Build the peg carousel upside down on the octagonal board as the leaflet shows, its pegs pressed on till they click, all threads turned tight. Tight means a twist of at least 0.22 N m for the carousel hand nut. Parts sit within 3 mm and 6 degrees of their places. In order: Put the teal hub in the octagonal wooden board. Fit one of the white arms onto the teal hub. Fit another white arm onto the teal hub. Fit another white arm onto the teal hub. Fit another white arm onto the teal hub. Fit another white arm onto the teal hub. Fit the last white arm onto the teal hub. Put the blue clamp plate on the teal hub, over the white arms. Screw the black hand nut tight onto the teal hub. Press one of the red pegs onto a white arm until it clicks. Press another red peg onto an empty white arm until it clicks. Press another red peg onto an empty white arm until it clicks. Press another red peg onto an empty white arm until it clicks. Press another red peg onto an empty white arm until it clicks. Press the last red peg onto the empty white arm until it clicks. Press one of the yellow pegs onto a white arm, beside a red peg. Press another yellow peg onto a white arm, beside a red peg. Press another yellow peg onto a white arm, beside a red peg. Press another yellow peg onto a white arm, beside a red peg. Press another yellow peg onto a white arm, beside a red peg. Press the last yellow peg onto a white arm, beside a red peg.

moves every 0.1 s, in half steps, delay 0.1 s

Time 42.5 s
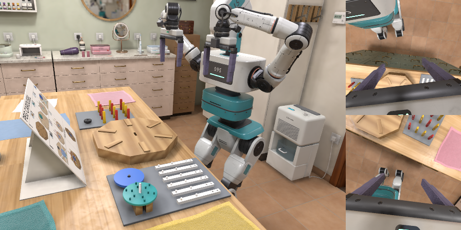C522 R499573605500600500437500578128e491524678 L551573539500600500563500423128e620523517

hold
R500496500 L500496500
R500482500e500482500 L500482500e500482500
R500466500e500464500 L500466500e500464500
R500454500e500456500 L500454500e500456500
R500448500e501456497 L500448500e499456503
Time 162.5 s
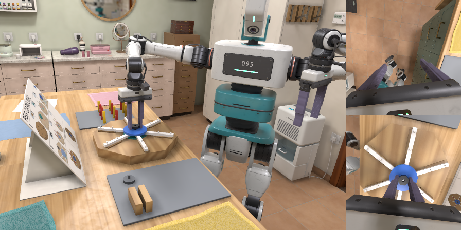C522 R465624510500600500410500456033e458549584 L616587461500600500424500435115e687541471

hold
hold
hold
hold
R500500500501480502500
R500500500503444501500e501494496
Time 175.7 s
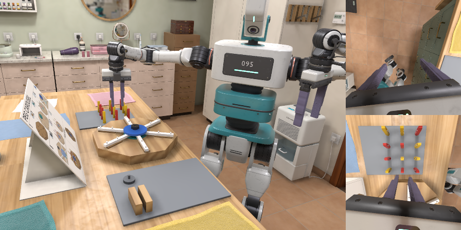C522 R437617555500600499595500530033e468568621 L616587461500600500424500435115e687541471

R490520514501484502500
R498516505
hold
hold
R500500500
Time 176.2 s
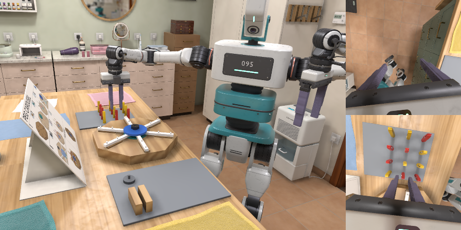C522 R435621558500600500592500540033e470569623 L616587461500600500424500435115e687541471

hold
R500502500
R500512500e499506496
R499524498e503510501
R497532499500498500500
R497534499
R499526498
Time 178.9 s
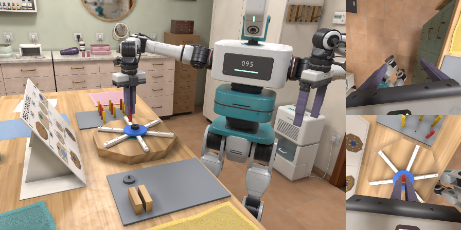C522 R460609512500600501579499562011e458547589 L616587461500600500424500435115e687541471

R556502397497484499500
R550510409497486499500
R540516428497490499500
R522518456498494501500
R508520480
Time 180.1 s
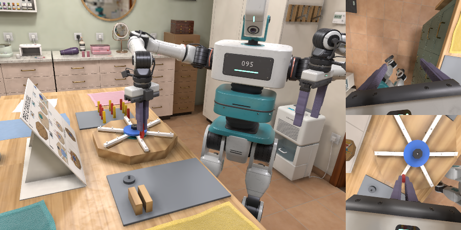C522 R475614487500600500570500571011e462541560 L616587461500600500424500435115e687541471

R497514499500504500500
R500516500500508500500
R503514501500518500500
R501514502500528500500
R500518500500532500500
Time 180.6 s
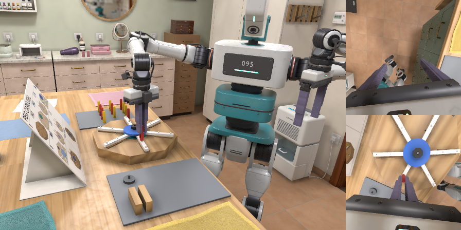C522 R474616486500600500575500566011e462542560 L616587461500600500424500435115e687541471

R498522501501532497500e501498497
R498526501499532498500
R498530501500528500500
R498532501500518500500
R498530501500510500500
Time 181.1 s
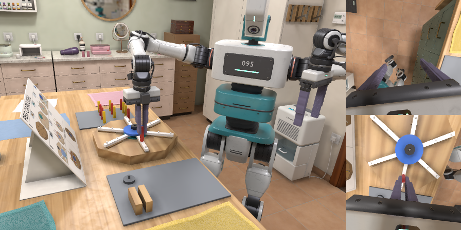C522 R474618486500600499591500542011e462541560 L617587461500600500424500435115e687541471

R500516500500504500500
R500504500
R500502500501498497500
hold
hold
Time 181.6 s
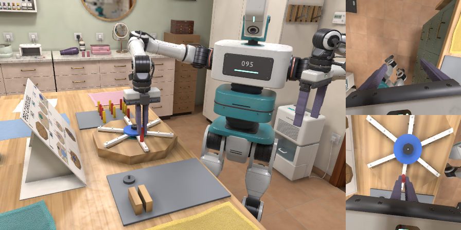C522 R474618486501600500592499539011e462541560 L616587461500600500424500435115e687541471

hold
R501500502500500500515
hold
hold
hold
R499498498
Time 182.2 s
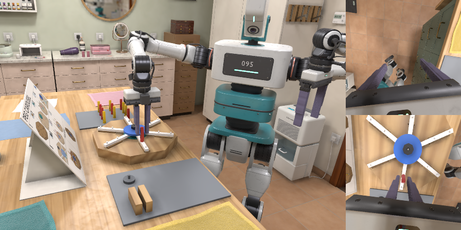C522 R475618487500600500592500540026e462541560 L616587461500600500424500435115e687541471

R499486498
R500470500
R500440500
R498420507500500500508
R486434543
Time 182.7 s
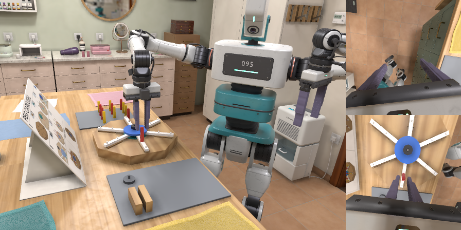C522 R474611486501600500592500539026e462539561 L616587461500600500424500435115e687541471

R473464584
R464492607
R464508611
R464518611
R463522609
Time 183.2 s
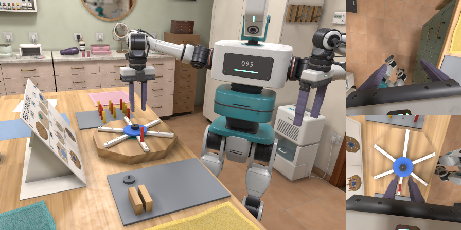C522 R468602508501600499592500539034e458543583 L616587461500600500424500435115e687541471

R463524609
R465524608503498501500
R465526608
R465528608e538574588
R465534608e546574579
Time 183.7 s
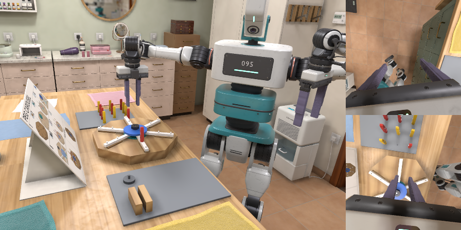C522 R458608537500600499592500540034e463560610 L616587461500600500424500435115e687541471

R467538601e551552577
R472538587e549520570
R478538568e542502557
R486532539e525492533
R493526515e513492519
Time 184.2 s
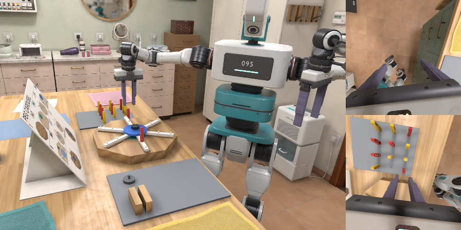C522 R450618562500600499591500540034e476571630 L616587461500600500424500435115e687541471

R497514503e505496507
Re501498502
hold
hold
R500512500
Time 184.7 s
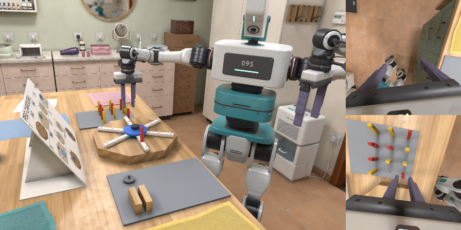C522 R449621564500600500592500540034e477570632 L616587461500600500424500435115e687541471

R499524498
R497532499
R497534499
R499526498
R500516500500502500466
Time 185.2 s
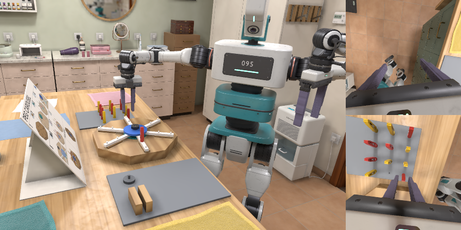C522 R449627564500600500592500540034e478569633 L616587461500600500424500435115e687541471

R500508500
hold
R500500500
hold
hold
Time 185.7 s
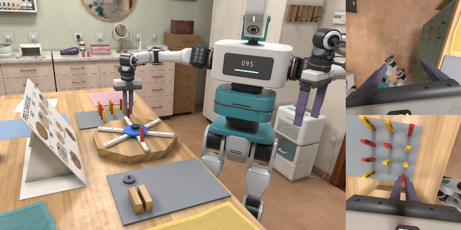C522 R449630564500600500592500539011e478569633 L616587461500600500424500435115e687541471

R500498500
R500486500
R499470496
R499448481500502500500
R500432460500508500500e468492465
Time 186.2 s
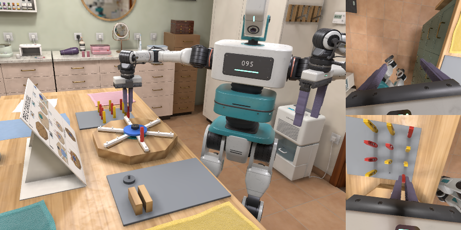C522 R449625563500600500592500539011e477569632 L616587461500600500424500435115e687541471

R503436431500516500500
R503450408500524500500
R502466393500528500500
R500478389500528500500
R501486387498530501500
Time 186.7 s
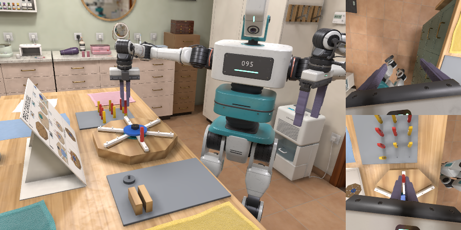C522 R449611541500600501598500521011e465561615 L616587461500600500424500435115e687541471

R501490387498530501500
R501492387498530501500
R501494387498530501500e489464400
R501498387498530501500e497468399
R500500389498528501500e505472398
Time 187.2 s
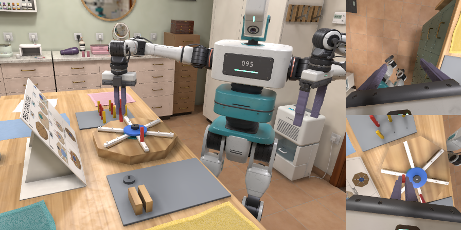C522 R449609510501600501600499492011e457551587 L616587461500600500424500435115e687541471

R501510404498524501500
R499516426496518501500
R499520456498512501500
R498520482
R499514496
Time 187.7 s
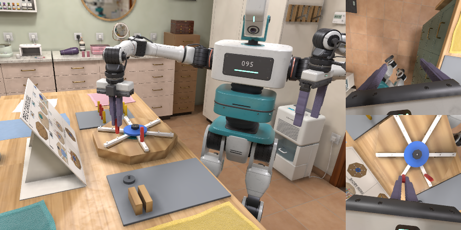C522 R450612490501600500597499475011e460547565 L616587461500600500424500435115e687541471

R498504501498500501500
hold
hold
R502506499
R502512499501500502500
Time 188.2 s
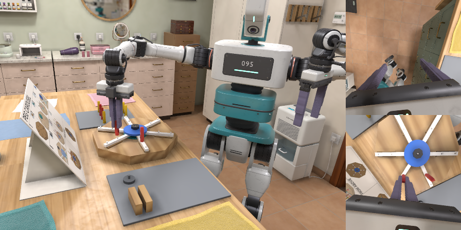C522 R450614490500600499597499475011e459548565 L616587461500600500424500435115e687541471

R500514500501504502500
R500514500500508500500
R500514500500518500500
R500512500500528500500
R500514500500532500500
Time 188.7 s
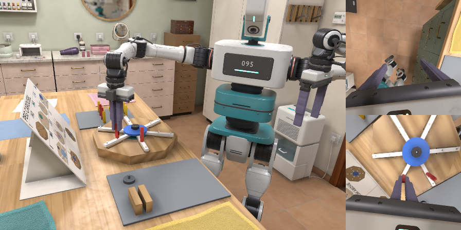C522 R450616489500600499594500465011e459548564 L616587461500600500424500435115e687541471

R500520500502532499500
R500522500500530500500
R500524500500528500500
R498524501499518498500
R500526500499510498500
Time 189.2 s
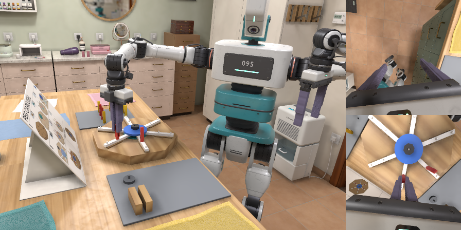C522 R450618490499600500581501441011e459549564 L617587461500600500424500435115e687541471

R500516500
R502502499502500499500
R502500499
hold
hold
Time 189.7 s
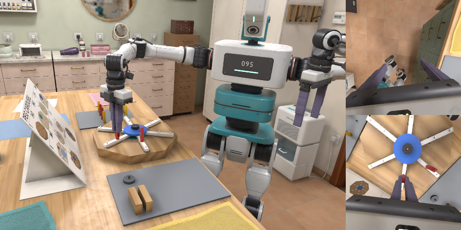C522 R450618489499600500580501440011e459549564 L616587461500600500424500435115e687541471

R500498500499500498515
hold
hold
hold
R500500500
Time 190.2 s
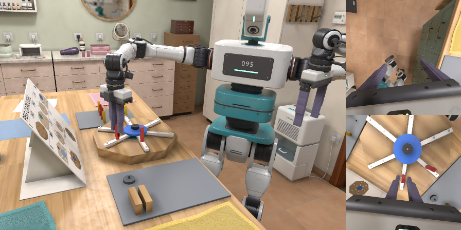C522 R450618489500600500580500440026e459549564 L616587461500600500424500435115e687541471

hold
R500494500
R500480500
R500454500
R500426500
R491424522500496500508
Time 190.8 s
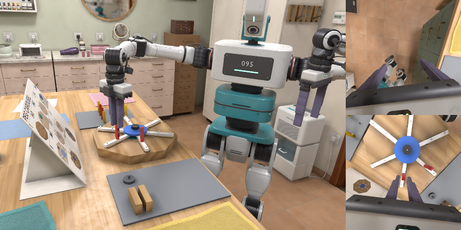C522 R450611489500600500580500440026e460548564 L616587461500600500424500435115e687541471

R471450562500488500500
R457480592500478500500
R453500604500466500500e490512589
R453512604502458499500
R452518603502454499500
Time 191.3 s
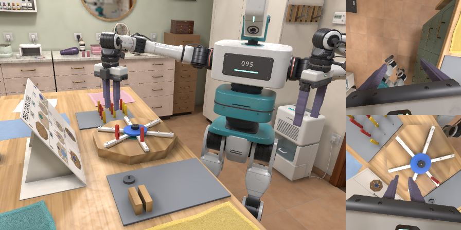C522 R441602510500600499590500457034e458547580 L616587461500600500424500435115e687541471

R452522603502452499500
R453524604500452500500
R453524604500452500500
R454526602503452501500
R455530599503452501500
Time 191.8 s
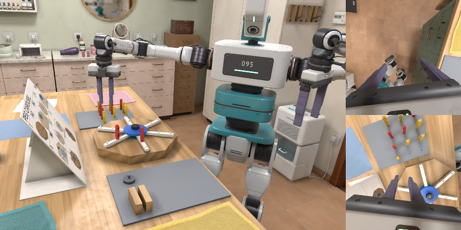C522 R428608538500600499600500500034e460556603 L616587461500600500424500435115e687541471

R455532599500452500500
R458536590500458500500
R465540574502466499500
R477536549503476501500
R489530523
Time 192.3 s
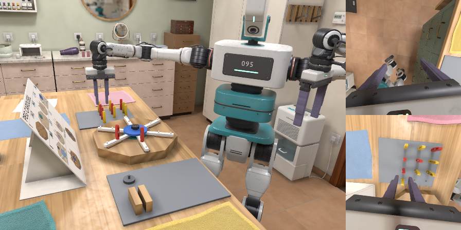C522 R417618561501600500593500537034e466562617 L616587461500600500424500435115e687541471

R496520506501496502500
hold
R500502500500500500500
hold
hold
R500512500
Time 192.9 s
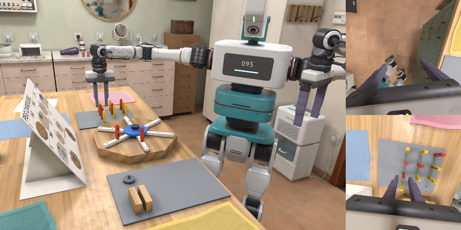C522 R416621563500600500591500540034e467563619 L616587461500600500424500435115e687541471

R500524500
R500532500
R499534498e502510499
R499526498e500506500
R498516501500500500466e500500500
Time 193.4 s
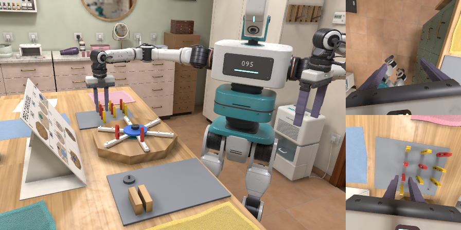C522 R416628563500600500592500540034e467563619 L616587461500600500424500435115e687541471

hold
hold
hold
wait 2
R500498500
R500484500
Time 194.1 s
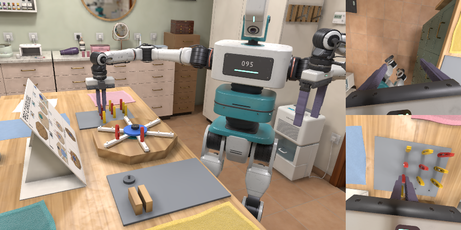C522 R416630563500600500591500540011e467563619 L616587461500600500424500435115e687541471

R501466497
R508438493
R520418484500498500500
R548424463500492500500
R575444443500486500500
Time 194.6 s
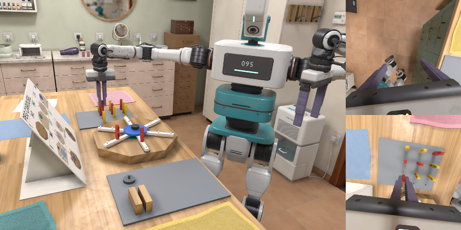C522 R418617561500600500591500541011e466563618 L616587461500600500424500435115e687541471

R592464430502478499500
R599478426501474497500
R600488425499472498500
R600494425499472498500
R602498425499472496500
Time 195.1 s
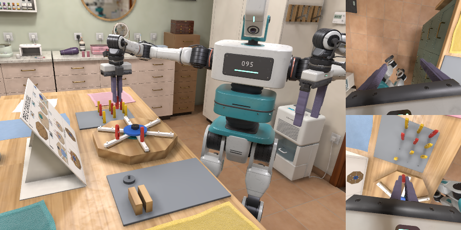C522 R442607543499600500581501558011e464560613 L616587461500600500424500435115e687541471

R602502423499472496500
R602504423499472498500e482470434
R602504423499472498500e485462423
R600506423499472498500e488462415
R597512427499474498500e493468411
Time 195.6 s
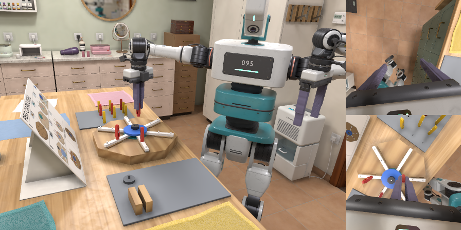C522 R469607523499600500563500577011e459552596 L616587461500600500424500435115e687541471

R586516437499476498500e499474415
R569520449499482498500e501482434
R542524468499490496500
R518522485
R505514496497498499500
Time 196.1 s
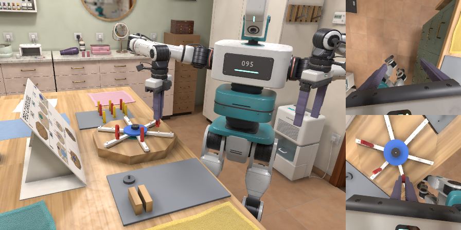C522 R489612508500600501548499588011e458546576 L616587461500600500424500435115e687541471

hold
hold
hold
R497506499503500501500
R497514499
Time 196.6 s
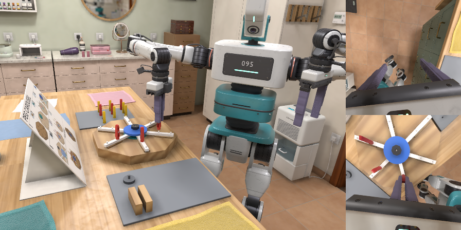C522 R490614507500600500547500588011e458547576 L616587461500600500424500435115e687541471

R497516499500496500500
R498514501500492500500
R500512500500482500500
R500516500500472500500
R498518501500468500500
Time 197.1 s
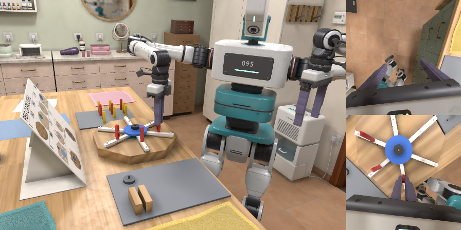C522 R490616507500600500538500593011e458548575 L616587461500600500424500435115e687541471

R498522501500468500500
R498526501503470501500
R496530501503472501500
R496534499500480500500
R496528501500490500500
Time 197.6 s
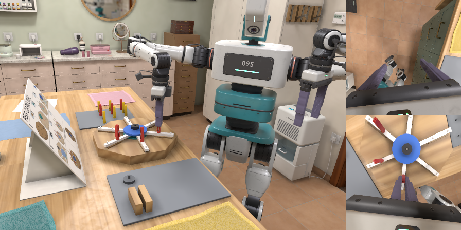C522 R490618507500600501512499599011e458549574 L617587461500600500424500435115e687541471

R496516501
R496504499
R496500499
hold
hold
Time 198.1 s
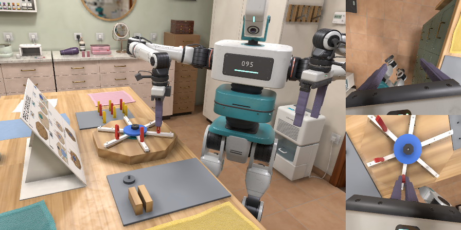C522 R490618507500600501509499600011e458549575 L616587461500600500424500435115e687541471

hold
R498500501500500500515
hold
hold
hold
hold
